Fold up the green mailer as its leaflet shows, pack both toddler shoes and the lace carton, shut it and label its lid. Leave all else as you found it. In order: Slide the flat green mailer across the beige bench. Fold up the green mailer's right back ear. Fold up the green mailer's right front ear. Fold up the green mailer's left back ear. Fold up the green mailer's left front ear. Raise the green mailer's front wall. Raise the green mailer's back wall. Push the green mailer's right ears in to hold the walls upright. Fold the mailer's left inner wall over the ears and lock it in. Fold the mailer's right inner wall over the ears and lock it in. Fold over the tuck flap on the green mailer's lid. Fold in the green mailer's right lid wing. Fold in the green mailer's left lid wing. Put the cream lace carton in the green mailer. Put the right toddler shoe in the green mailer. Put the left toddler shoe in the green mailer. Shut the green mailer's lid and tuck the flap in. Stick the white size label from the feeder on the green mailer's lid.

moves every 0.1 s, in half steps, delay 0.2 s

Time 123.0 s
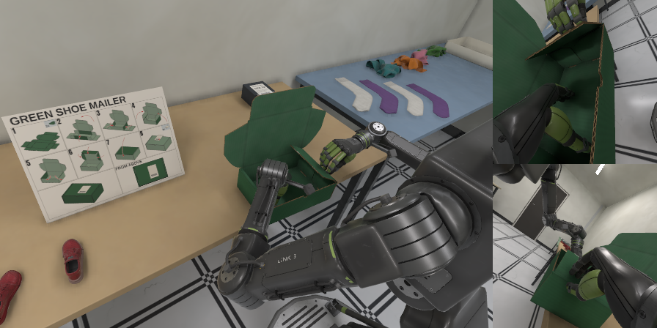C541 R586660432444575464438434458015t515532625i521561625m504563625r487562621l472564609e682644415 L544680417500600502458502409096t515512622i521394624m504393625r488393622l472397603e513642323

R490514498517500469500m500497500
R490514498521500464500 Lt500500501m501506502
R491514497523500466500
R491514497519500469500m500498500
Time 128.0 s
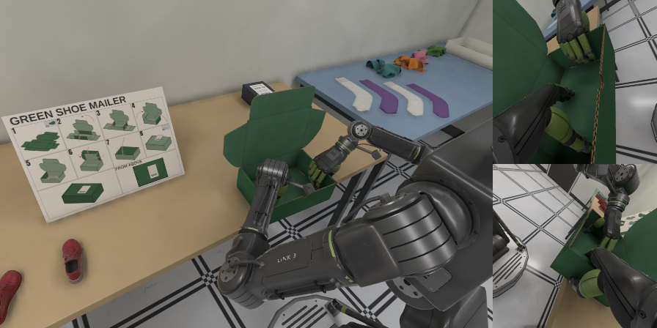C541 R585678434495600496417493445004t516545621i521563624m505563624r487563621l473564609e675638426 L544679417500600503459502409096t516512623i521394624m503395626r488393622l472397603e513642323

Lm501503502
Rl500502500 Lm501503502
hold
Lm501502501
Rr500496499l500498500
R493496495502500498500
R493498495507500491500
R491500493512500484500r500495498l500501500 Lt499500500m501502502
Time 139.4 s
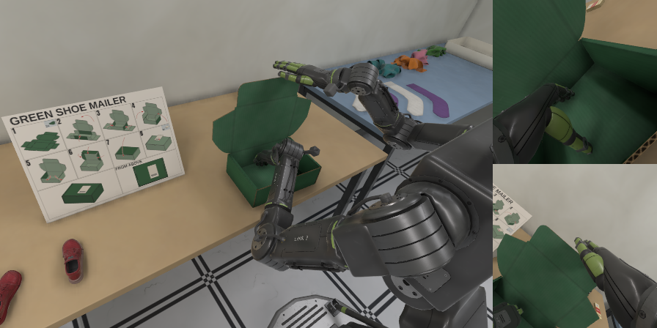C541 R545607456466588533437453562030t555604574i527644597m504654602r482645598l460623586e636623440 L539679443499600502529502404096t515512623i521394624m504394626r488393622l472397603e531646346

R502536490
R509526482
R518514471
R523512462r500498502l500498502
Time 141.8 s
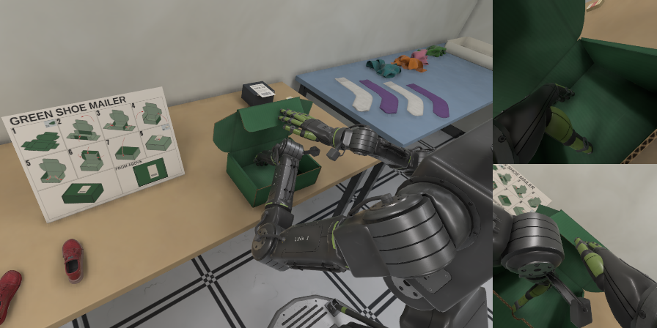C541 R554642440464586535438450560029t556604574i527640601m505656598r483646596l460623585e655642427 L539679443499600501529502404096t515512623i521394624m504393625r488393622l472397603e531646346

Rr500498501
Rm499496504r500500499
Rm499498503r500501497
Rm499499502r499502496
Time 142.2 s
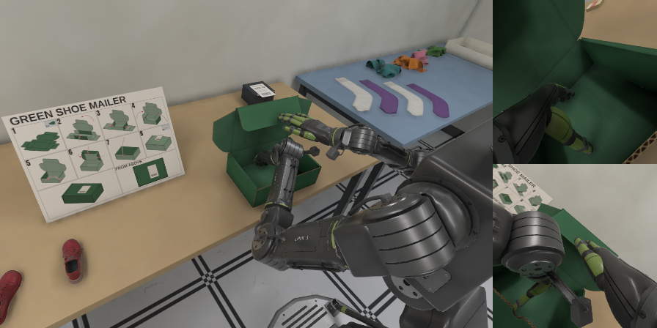C541 R554642440465587534437451561027t556604574i527643597m505649606r482639605l460623585e655642427 L539679444499600501529502404096t515512623i521394624m504394625r488393622l472397603e531646346

Rr499503494 Lm502504502
Rr499505493
Rr500504493
Rr500505495
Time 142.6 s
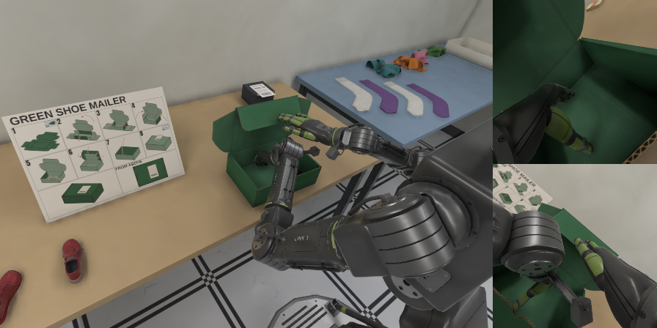C541 R554642441465588534437452561028t556604574i527643597m504650605r482640604l460623585e655642427 L539679444499600501529502404096t515512623i521394624m504394625r488393622l472397603e531646346

Rr500502498
R504478497m499498502r500501500 Lm501504501
R511442490e479480521
R516414496e470470531
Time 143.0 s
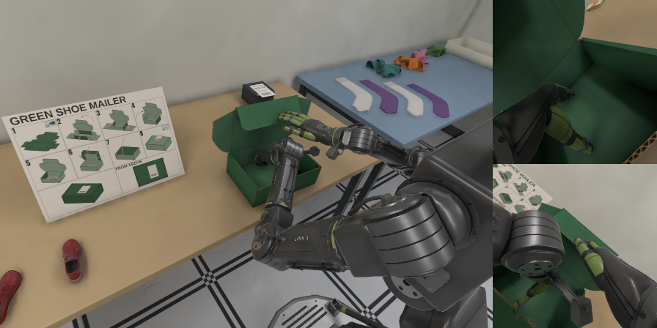C541 R554642441465588534437452561028t556604574i527643597m504651605r482645596l460623585e655642427 L539679444499600501529502404096t515512623i521394624m504394626r488393622l472397603e531646346

R516404510496502501500m499499501e467464533
R534422525493506507500m500503497e504472528
R565452541490510516500m501504495
R589472549487514520500
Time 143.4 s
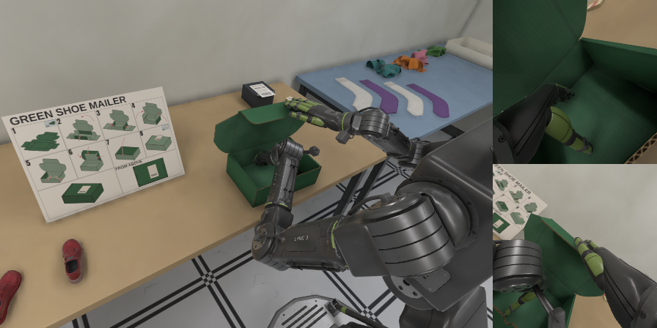C541 R556627440466588532438453562027t556604574i527643597m503649607r482645597l460623585e650636432 L539679444499600501529502404096t515512623i521394624m504394625r488393622l472397603e531646346

R593480550485514523500
R591484551485514523500
R591484551485516521500 Lm501503501
R582484544487514518500
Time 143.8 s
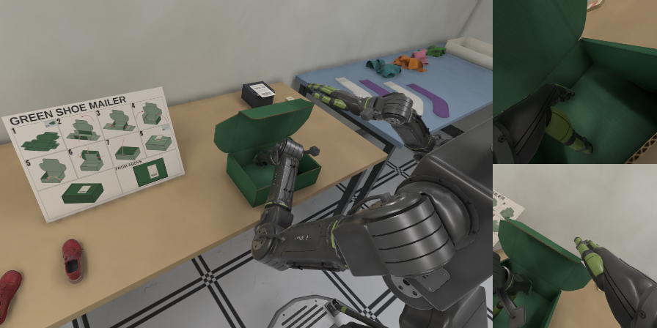C541 R573619450456585528450451572029t556604574i527643597m504653602r482645597l460623585e668634433 L539679444499600501529502404096t515512623i521394624m504394625r488393622l472397603e531646346

R571486538490512516500e593468472
R544490524494508511500e562474480
R517496507e525490492
Lm501503502
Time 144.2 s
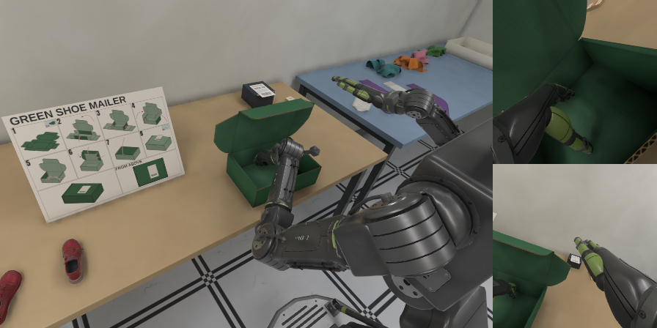C541 R590616460447581524465453581029t556604574i527643597m504653602r482645597l460623585e691629427 L539679444499600501529501404096t515512623i521394624m504394625r488393622l472397603e531646346

hold
hold
hold
hold
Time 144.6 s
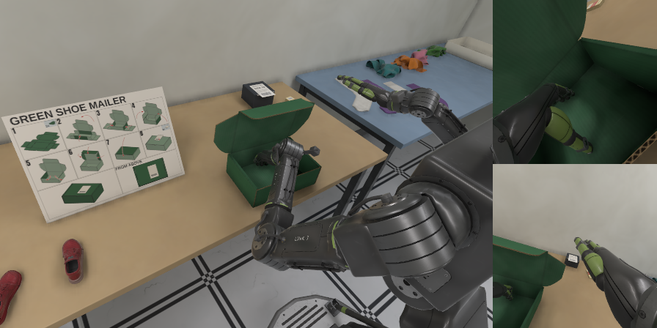C541 R593615461445580524467453582029t556604574i527643597m504653602r482645597l460623585e694627426 L539679444499600501529502404096t515512623i521394624m504394625r488393622l472397603e531647346

R496498499
R496498499 Lm502503501
hold
hold
hold
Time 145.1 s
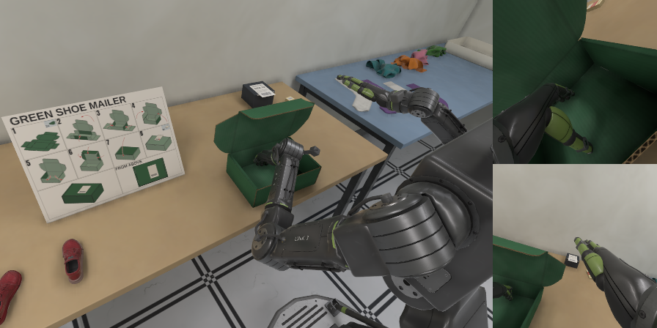C541 R592615462446580524467453582029t556604574i527643597m504653602r482645597l460623585e693627426 L539679444499600501529502404096t515512623i521394624m504394625r488393622l472397603e531647346

hold
Rt510492504i499496505m500498502r500499501
Rt522467520i498489512m500487511r501494506l501499501
Rt514437539i496473522m500476518r503482515l503496505
Rt481414545i496472520m500463519r504476518l507490511
Rt442412532m500467513r504472517l509487512
Rt445442514i498486507m500477506r503480510l508486511
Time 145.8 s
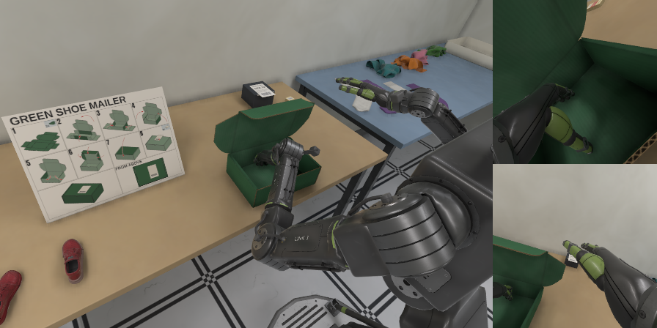C541 R592615462446580524467453582045t576577592i525632609m504641612r483638604l461621587e693627426 L539679444499600501529502404096t515512623i521394624m504394625r488393622l472397603e531647346

Rt465469500r502486505
Rt487489497l502495504
Rt495495498r500497501l502497502
Rl502498502
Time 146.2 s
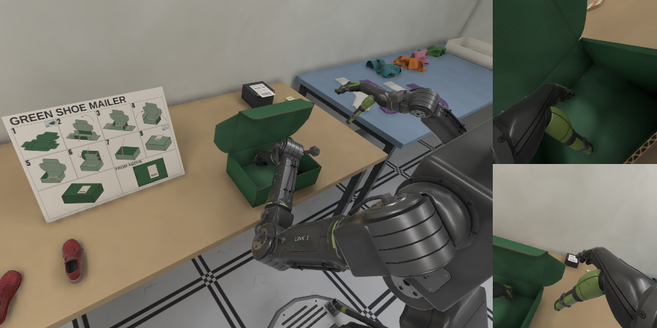C541 R592615462446580524467453582096t520493625i521608623m504607625r487610621l471606601e693627426 L539679444499600501529502404096t515512623i521394624m504394625r488393622l472397603e531647346

Rl501500500 Lm501502501
R499504506499502504500t499515501i500490501m500490500r500490500l500494503
R499520522492508511500t499518502i500488502m500488500r500488500l500492504
R498534539487514520500i500486501m499488500r500488500
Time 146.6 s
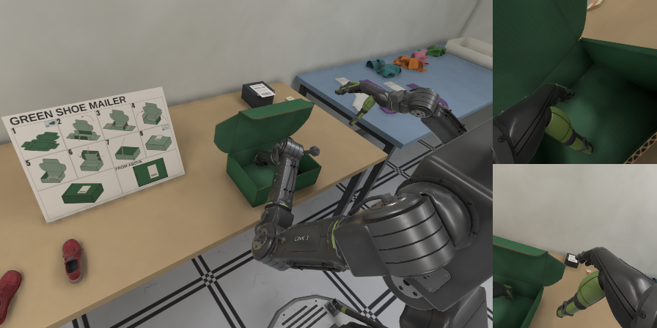C541 R592615462446580524467453582096t516488623i521606624m504606625r488607622l472604603e693627426 L539679444499600501529502404096t515512623i521394624m504394625r488393622l472397603e531647346

R497542547486516524500t500506500i500490500m499489500r500489500l500495502
R498546551484516525500t500503500i500499500m500499500r500495500l500495502
R498546551484518525500t501517499i500494500m500496500r500495500l500494502 Lm502502501
R498544551484518525500t500504500i500499500m500499500
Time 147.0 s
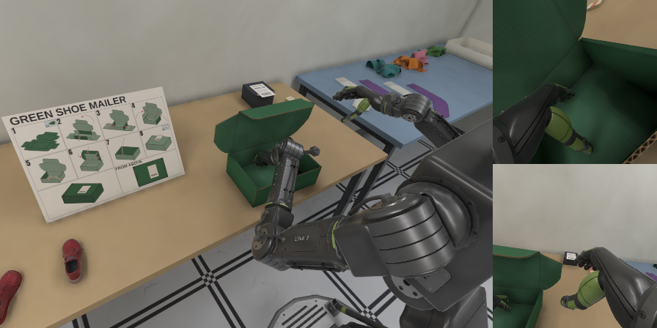C541 R592622469437575522480457588072t515505625i521590626m504592625r488592622l472595607e693634420 L539679444499600501529502404096t515512623i521394624m504394625r488393622l472397603e531647346

R497544549484518527500t501512500i500492500m500494500
R495544549484518527500t500491500i500500499m500497500l501498501
R490544550484518525500
R480542552484518525500i500503500l501500500
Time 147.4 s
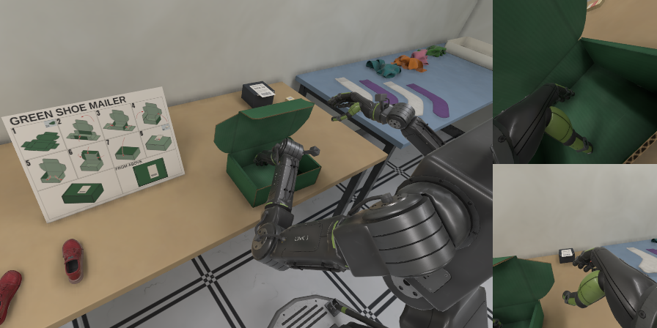C541 R591632480427564522499467594059t515514625i521587626m504589625r488588622l472590609e687643413 L539679444499600501529502404096t515512623i521394624m504394625r488393622l472397603e531647346

R466542554484518527500l500501500
R454542554484518525500e416526495
R445540553484518525500e407520500
R441536550486518524500e403516501
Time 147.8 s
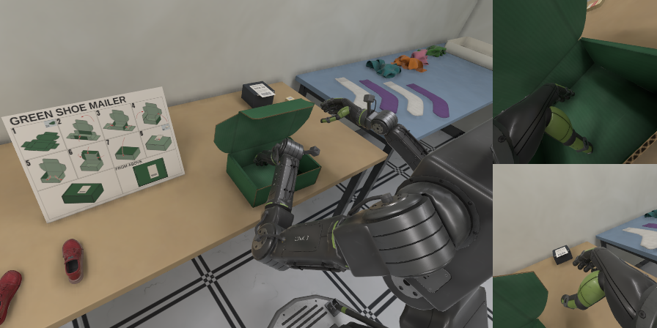C541 R586641492418552524517481597066t515507624i521588625m504587625r488588622l473589609e675650409 L539679444499600501529501404096t515512623i521394624m504393625r488393622l472397603e531647346

R446532543485516521500e409510500
R458522533488512516500
R480508515
R494502503
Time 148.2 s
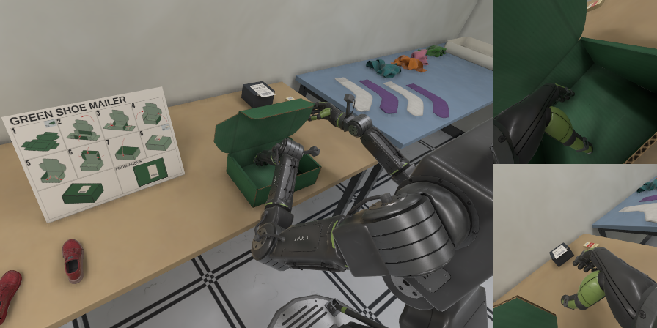C541 R574649503413540529530497595066t515506624i521588626m504587625r488588622l473590609e655654409 L539679444499600501529502404096t515512623i521394624m504394625r488393622l472397603e531647346

R502496500 Lm501502502
hold
hold
hold
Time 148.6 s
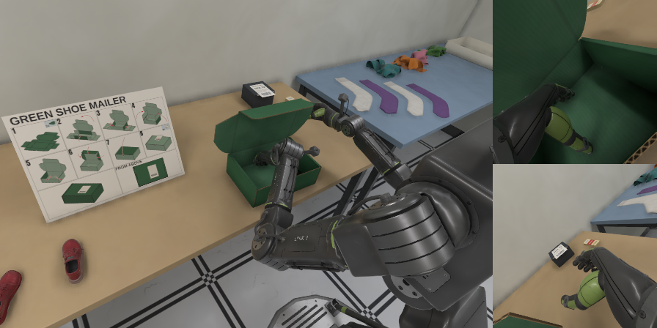C541 R571651506412538530533500594066t515506624i521588626m504587625r488588622l473590609e651654409 L539679444499600501529502404096t515512623i521394624m504394625r488393622l472397603e531647346

Lm501502501
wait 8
Lm500502500
hold
R498498490500502500500
R493498465500506500500e500510476 Lm501502501
R491500445500512500500e502516461
R503500441500518500500e496520450
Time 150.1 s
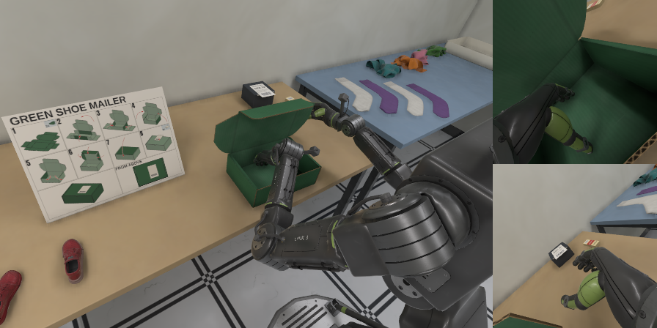C541 R571650505413538531533500594066t515506624i521588626m504587625r488588622l473590609e650654408 L539680444499600501529501404096t515512623i521394624m504394624r488393622l472397603e531646346

R512498448500520500500e496520448
R508496444500516500500e501514453 Lm501502502
R495494442t502496500e511510466
R481494442500492502500t503494500e529502490 Lm502499502
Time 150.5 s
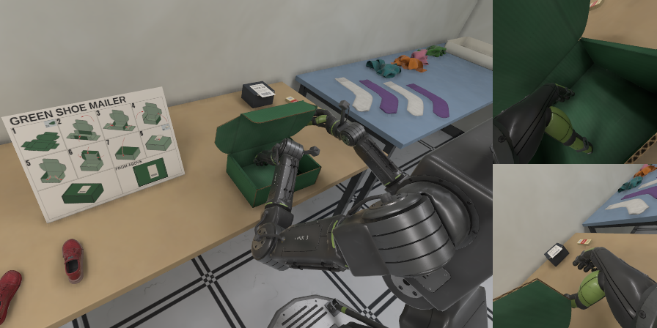C541 R573651495417538541544500590063t513510625i521588626m504587625r488588622l473590609e651658399 L539679444499600501529501404096t515512623i521394624m503394624r488393622l472397603e531647346

R470492452500478502500t503493500e535498507 Lm503498501
R468488464500468500500t504491500e536490525 Lm504497501
R470486478500464500500t504492499e543482546 Lm504496501
R469484484500462500500
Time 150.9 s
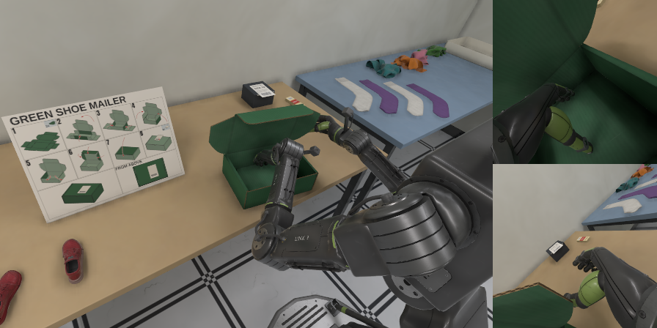C541 R571650483415537537540500591063t513509625i521588626m504587625r488588622l473590609e657658396 L539679443499600501529502404096t515512623i521394624m503397626r488393622l472397603e531646346

R468488489500462498500t502497499 Lm503495501
R466492491500462500500 Lm503495500
R464494491500462500500t500497500
R458494492500462500500t500497500 Lm502496500
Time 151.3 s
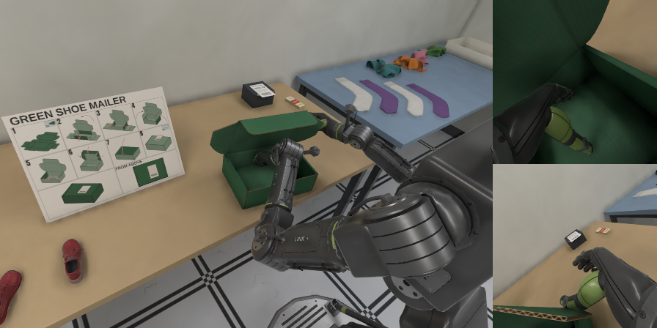C541 R564647479408538512513500599067t517505624i521588626m504587625r488588622l473590609e666653408 L539679443499600501530502404096t516512623i521394624m504395626r488393622l472397603e531646346

R456494493500462500500 Lm502496500
R459494494500466500500t499498500
R467496499500474500500 Lm502496499
R482498501
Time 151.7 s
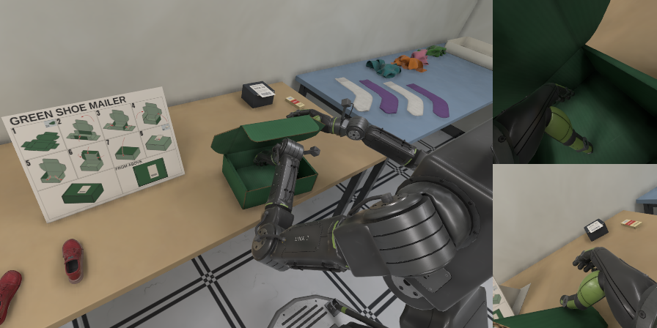C541 R556646476408537485484500599067t517505624i521588626m504587625r488588622l473590609e671641425 L539679443499600502529502404096t516512623i521394624m504394626r488393622l472397603e531647346

hold
Rt498499499
hold
hold
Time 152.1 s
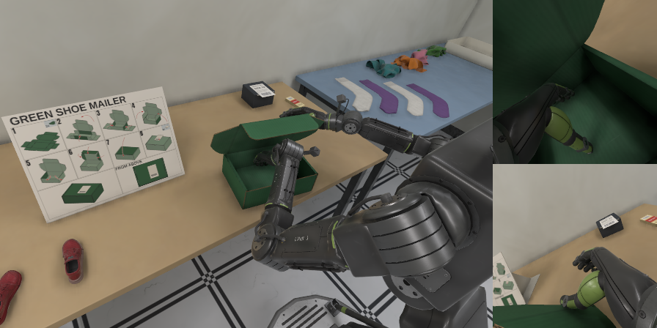C541 R552646476411537475473500596067t516506625i521588626m504587625r488588622l473590609e671633433 L539679443499600501529502404096t516512623i521394624m504393625r488393622l472397603e531647345

Lm501497500
Rt498500500m500499500r500499500
R498498498500500498500t499505501i500496500m500495500r500495500l500496500
R496498499499498496500t499506501 Lm501498500
R494498499499496496500i500496500m500495500r500495500l500496500
R493500497499496496500t499503500i500496500m500495500r500495500l500496500
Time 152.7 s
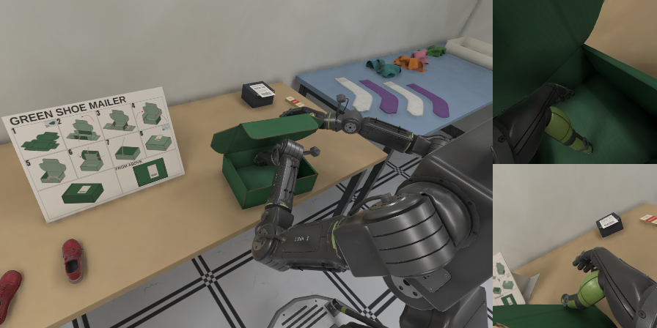C541 R552646476411538474472501596061t515510625i521586626m504584625r488585622l473587609e670633433 L539679443499600501529502404096t516512623i521394624m504393625r488393622l472397603e531647345

R493498497499496496500t499503500i500496500m500495500r500495500l500495500
R491498497499496496500t500503500i500495500m500495500r500495500l500495500 Lm502498501
R492498499499496494500t500503500i500495500m500495500r500495500l500496500e494482515
R492496499499496494500t500504500i500495500m500495500r500495500l500495500
